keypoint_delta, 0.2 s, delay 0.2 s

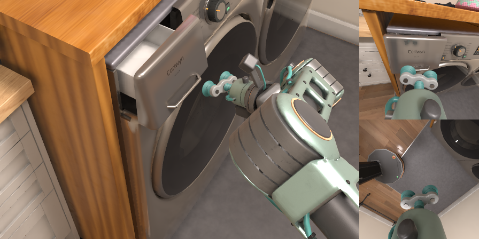R 432 577 559, -3 100 1, -42 -2 91, 40. L 75 726 665, -63 39 67, 75 11 65, 40. Camera 1687, 0 78 62, 100 0 0

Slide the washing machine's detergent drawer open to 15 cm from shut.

R500500500500500500500501500 L520523534454460487473472468
